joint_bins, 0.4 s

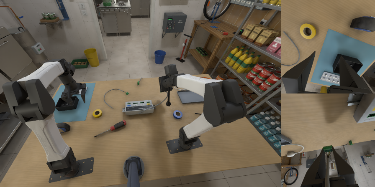R joints 3 -8 128 19 90 3, 411 -279 84, 66 3 -75, -1 100 3, 25. L joints 1 26 75 80 90 3, 398 292 109, -3 0 -100, -4 100 0, 75. Camera -82 -16 644, 66 -13 -74, -20 -98 0

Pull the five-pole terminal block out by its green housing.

121 139 177 63 124 119 50 128 128 128 128 128 128 255
